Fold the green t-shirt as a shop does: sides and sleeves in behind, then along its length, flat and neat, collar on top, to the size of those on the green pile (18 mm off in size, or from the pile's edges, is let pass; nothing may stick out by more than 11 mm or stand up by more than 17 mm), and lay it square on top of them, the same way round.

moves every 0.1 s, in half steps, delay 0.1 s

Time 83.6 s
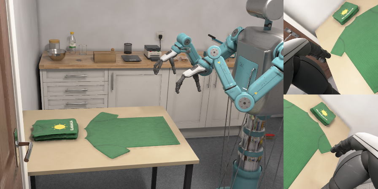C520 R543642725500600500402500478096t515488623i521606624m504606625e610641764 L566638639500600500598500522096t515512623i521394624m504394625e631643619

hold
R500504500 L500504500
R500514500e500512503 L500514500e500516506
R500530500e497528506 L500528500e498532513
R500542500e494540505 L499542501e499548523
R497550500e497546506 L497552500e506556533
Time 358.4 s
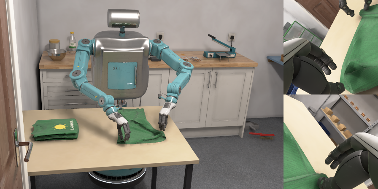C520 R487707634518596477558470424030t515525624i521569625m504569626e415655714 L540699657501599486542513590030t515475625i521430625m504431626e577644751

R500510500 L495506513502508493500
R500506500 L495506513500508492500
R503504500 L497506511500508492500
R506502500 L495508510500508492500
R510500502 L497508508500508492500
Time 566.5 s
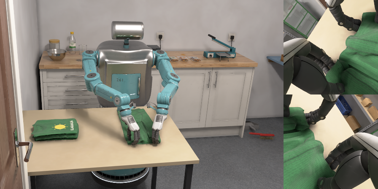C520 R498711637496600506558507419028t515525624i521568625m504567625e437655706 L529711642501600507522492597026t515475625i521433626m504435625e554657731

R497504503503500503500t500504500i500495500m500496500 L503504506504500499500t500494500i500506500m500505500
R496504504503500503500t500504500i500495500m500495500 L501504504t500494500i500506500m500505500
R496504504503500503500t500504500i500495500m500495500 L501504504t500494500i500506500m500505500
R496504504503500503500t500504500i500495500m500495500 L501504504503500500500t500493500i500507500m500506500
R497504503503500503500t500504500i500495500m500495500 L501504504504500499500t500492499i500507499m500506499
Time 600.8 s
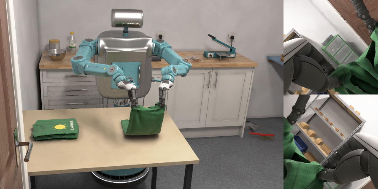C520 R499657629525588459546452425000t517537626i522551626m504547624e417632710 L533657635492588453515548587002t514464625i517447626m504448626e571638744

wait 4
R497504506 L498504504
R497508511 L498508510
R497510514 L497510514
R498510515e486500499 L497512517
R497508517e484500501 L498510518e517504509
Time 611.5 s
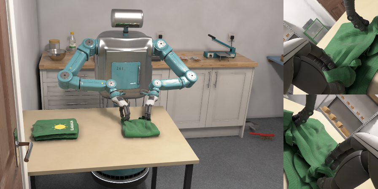C520 R486706693516595473550469419036t515521624i521572625m504571625e392660726 L520706700495595470516531594036t515479624i521428625m504429625e589667776

R500498497501500501500
L501498499501500499500
R501496499504500502500 L500496497504500499500
R501492499506500503500 L500492497504500499500
R502488496506500503500 L500488497507500499500
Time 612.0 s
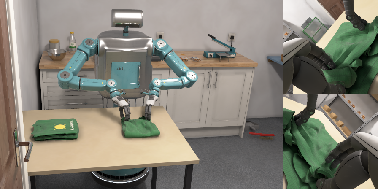C520 R486705693515596476550472418036t515521624i521572625m504573625e393659725 L520705700496596472516528595036t515479625i521428625m504428625e589666775

R500486497507500505500 L500486497510500499500
R500484497508500506500 L500482494510500499500
R503482497508500506500 L500482494510500499500
R503482497508500506500e509476483 L502482496510500499500
R502484496510500505500 L500484497510500499500
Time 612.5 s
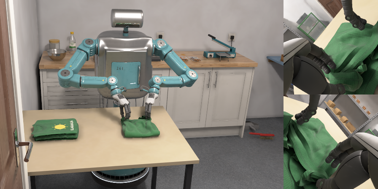C520 R486701692510598482551479417036t515521624i521572625m504573625e395655721 L520701699497598480516520597036t515479625i521428625m504428625e589662770

R502486496508500503500 L500486497507500499500
R500490497506500503500 L499490499506500497500
R500494500 L500494500504500499500
R500498500 L500498500
hold
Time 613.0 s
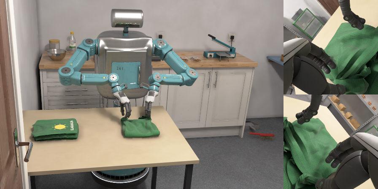C520 R486699692508599487552485416036t515521624i521572625m504573625e396652720 L520699699498599486516515598036t515479625i521428625m504428625e588660768

hold
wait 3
R500492497t500503500i500499500m500498500 L500492497t500496499i500502500m500502500
R502486493t500509500i500493500m500492500 L500482494t500490499i500508500m500508500
R502482490t500511500i500489500m500489500 L500478492t500493500i500507500m500506500
R502486490t500501500i500495501m500496501 L502480490t501492499i500504499m500502500
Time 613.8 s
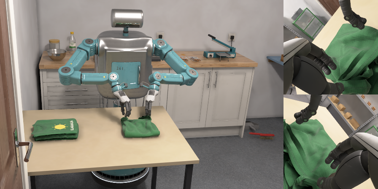C520 R486697691508599487552485416023t515528624i521566625m504566625e396651719 L520696698498599486516515598023t515472624i521434625m504434625e588659767

R503490489503500503500t500508498i500496499m500498499 L502486487503500500500t500501500i500502500m500501500
R506496489507500505500t500501500i500498500m500498500 L501494486507500499500t500497500i500504500m500504500
R510500488510502505500t500503500i500497500m500496500 L496500481509498498500i500503500
R513502488510502505500t500501500i500498500m500499500 L494502479510498499500i500504500m500505500
R516504488510502507500t501515495i499490497m500495498 L491504478513498499500t500495498i500504499m500502499
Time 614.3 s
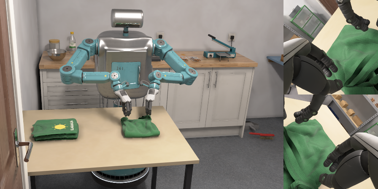C520 R488696688504600493551492415014t515532624i521561625m504561625e400649717 L520695694499600491516509598015t515468624i521438625m504438625e585657763

R517504489510502507500t500502500i500498500m500499500 L490502477513498499500t501484495i500511497m500505498e479486468
R515504489511502506500t501508497i500494498m500496499 L489502480511496498500t500499500i500501500m500501500
R512504492511502506500t499493502i500504501m500501501 L489504483511496498500t501494499i500504499m500503500
R509506495508500506500i500504501 L492506488510498499500t499508503i500495502m500498501
R506508497506500503500 L497508494507500499500
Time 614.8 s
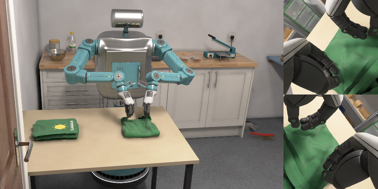C520 R491697686498600502550503414008t515536623i521559625m504560625e406648715 L517696690500600502513498599003t516461623i521444624m504441624e580655756

R501514499 L500516497m500498501
R500520500t500499501 L500522500
R500526500 L500528500i500499500
R500530500 L500532500
R499530501e501508504 L500534500
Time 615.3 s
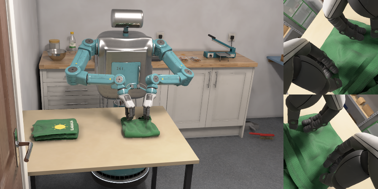C520 R492702686498600503550504414012t515533624i521560625m504560625e407650716 L517701689501600504513496599012t515467624i521440625m504439625e579657756

R499528501 L500532503
R500526500 L500528500
R500524500 L500524500
L500514500
R500504500 L500506500
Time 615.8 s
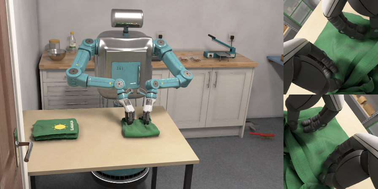C520 R491708686498600503550504414012t515533625i521560625m504560625e407652717 L517708689501600504513496599012t515467624i521440625m504439625e578660758

hold
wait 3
R499502501t500494500i500506500m500506500 L500502503503500500500t500506500i500494500m500494500
R497502503501500501500t500489500i500511500m500512500 L501502504t501513500i500487500m501487500
R497502506t500484500i500516500m500515500 L500502506t501520499i500479499m501480499
R495500507499500499500t501479499i500517500m500517500 L501502507t501525498i500475498m501476498
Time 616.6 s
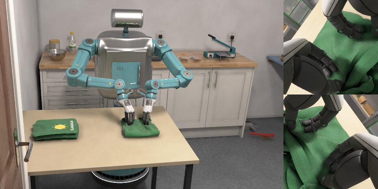C520 R491709686497600503550504414027t515526624i521568625m504568625e407653717 L517708690501600505513495599028t515474624i521431625m504431625e578660758

R495502507t501474498i500517500m500518500 L501502507497500500500t500528497i500473497m500473497
R495502507499500499500t501471497i500517500m500518500 L501502507t500529496i500475497m500472497
R497502506499500499500t500480498i500515500m500516500 L501502507497500500500t500526496i500479497m500475497
R497500506t499491500i500510500m500512500 L502502509t500517497i500495501m500483498
R497500506497498500500t499502502m500506500 L501500507497500500500t499497502i500506503m500493499
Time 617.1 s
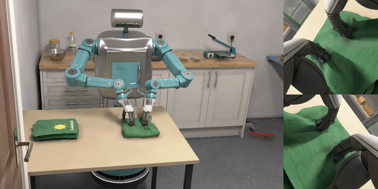C520 R490709688499600502550502414088t516492622i521594625m504595625e405653718 L517709692501600503513497599096t516515620i521393622m505391621e579661760

R495500507t500505502m500501500 L501500507t499488504i500510503m500500501
R495500507499500499500t500505501 L501500507499502501500t499484505i500510503m499507504
R497500506499500499500 L501500507t500483504i500511502m499512505
R497500506 L501500507t501481503i500513502m500514504
R497500506 L501500507499500499500t501483501i500511501m500511502
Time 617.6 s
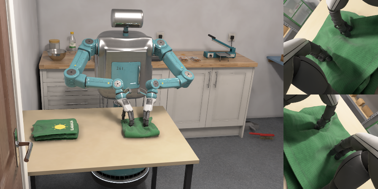C520 R489709690499600500551501414086t515496624i521597625m504598625e404654718 L518708694500600501514499599083t515499626i521407626m504396625e581661761

R495500507 L501502507
R495502507499500499500 L501502507499500501500t500496500i500502500m500503500
R497502506 L501502507t500502499i500500499m500503499
R497500506 L501502507t499505499i500498499m500502499
R496500504 L501502507t499506499
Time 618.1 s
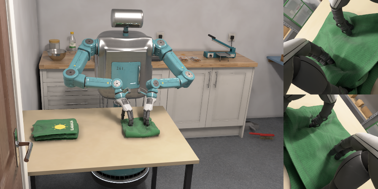C520 R488709691500600500551500414086t515496624i521597625m504598625e402654719 L518709695500600500514500599063t516488626i521415626m504404625e582662763

R494500505500498500500 L501500507t499503499i500500499m500502500
R495500507 L501500507t500502499
R497500506 L501500507499502499500
R497502506 L501500507i500501500m500503500
R497500506 L501500507
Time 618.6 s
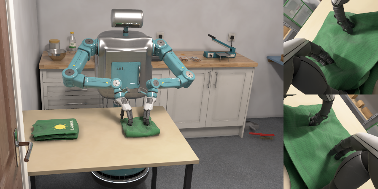C520 R487709693500600499552500414086t515496624i521597625m504598625e401655719 L518709697500600499515501599067t515492624i521414625m504406625e583662764

R497500506499500499500 L501502507
R497500506 L501502507i500501500m500502500
hold
hold
hold
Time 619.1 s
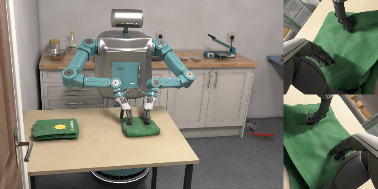C520 R487709694501600499552499414086t515496624i521597625m504598625e400655720 L519709699500600499515501599066t515493624i521415625m504408625e583662765

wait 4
R500492500t500506500i500494500m500494500 L500492500t500494500i500504500m500503500
R500484500t500512500i500489500m500489500 L500482500t501485499i500510500m500506500
R500476500t500511500i500489500m500488500 L500476500t501476497i500515498m500510499e507484493
R499474501t500512500i500493500m500496500 L500472500i500513498m500510499
R500474500t501525497i500485499m500492499e500482492 L500472500t500491499i500508499m500508500
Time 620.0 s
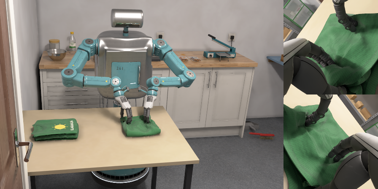C520 R487705694501600499552499414064t515507624i521586625m504586625e400653719 L519705699500600499515501599038t516475623i521428624m504416625e584660763

R500474500t502531495i500480498m500489499 L500472500t500500501m500506500
R500474500500498500500t501521496m500488499 L503474500499502501500t499503501i500501501
R499476501t500507499m500490499 L501476501t499503501m500503500
R496480504497496500500t498482504i500508502m500500501 L503478506499504501500t499503501
R493480507497494500500t498476504i500516502m500508501 L505480512499506501500
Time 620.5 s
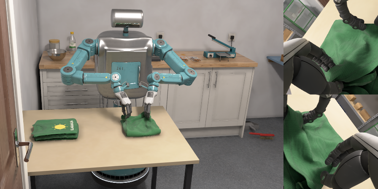C520 R486699694501600499553498415020t516535621i521566624m504573624e399650718 L519698699500600498516502599029t515473623i521433624m504424624e586657763

R491484508499494499500t499478502i500516501m500511501 L507486513497506500500t500502501
L504492507t500508501i500492501m500500501
Rm500504500 Lt500513501i500487501m500495501
Lt500515500i500485501m500491501
R500500500 Li500490500m500492500
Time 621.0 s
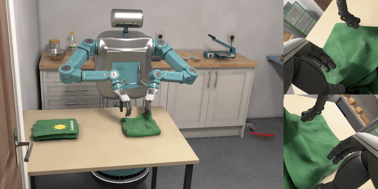C520 R485696695502600497555497417059t515510624i521584625m504584625e397649718 L520696701500600497519503598046t515483625i521423626m504422625e587657764

hold
hold
hold
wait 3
R500490500t500502500i500498500m500498500 L500490500t500497500i500503500m500503500
R500480500t500505500m500499500 L500480500t500494500m500502500
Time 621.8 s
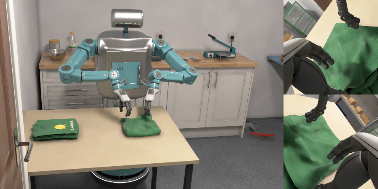C520 R485696695502600498555497417059t515510624i521584625m504584625e397648718 L520695701500600497519503598059t515490624i521416625m504416625e587656764

R500470500t500502500m500498500 L500472500t500498500i500502500m500502500
R500468500 L501468501
R500470500t500499500 L500468500
R500474500 L500474500
R500484500 L500486500
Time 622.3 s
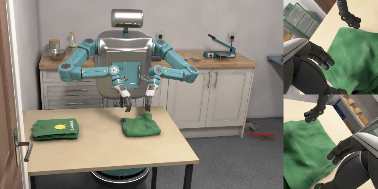C520 R485688695502600498555497417055t515512624i521582625m504582625e397645717 L520688701500600497519503598055t515488624i521418625m504418625e588653762

hold
L500500500
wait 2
B496500500
B484500500
B468500500
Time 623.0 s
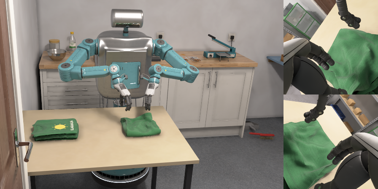C520 R485688697501600498555498417055t515512624i521582625m504582625e396645719 L519688703499600498519502598055t515488624i521418625m504418625e587653765

B455501500
B449501500
B451501501
B459500501
B473500500
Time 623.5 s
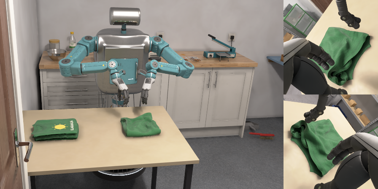C520 R480687722502600497555497417055t515512624i521582625m504582625e392645743 L515687728500600497519503598055t515488624i521418625m504418625e583653789

hold
hold
B500500500
B503500500
B516500500
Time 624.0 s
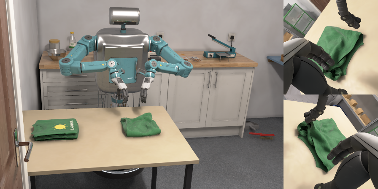C520 R479687725502600497555497417055t515512624i521582625m504582625e391645746 L514687731500600497519503598055t515488624i521418625m504418625e582653792

B533499500
B546499500
B551498500
B548498500
B539499500
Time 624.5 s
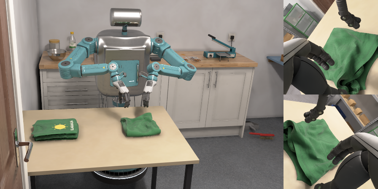C520 R483688702501600498555497417055t515512624i521582625m504582625e395645723 L518687708500600497519503598055t515488624i521418625m504418625e586653769

B524500500
hold
hold
hold
hold
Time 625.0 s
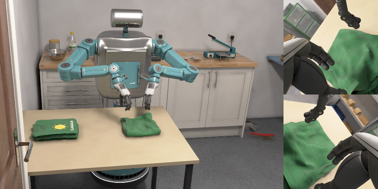C520 R485687696502600497555497417055t515512624i521582625m504582625e397645717 L519687702500600497519503598055t515488624i521418625m504418625e587653763

hold
hold
hold
hold
R507500496500508500500t500498500i500501500m500502500 L508500503t500502500i500498500m500498500
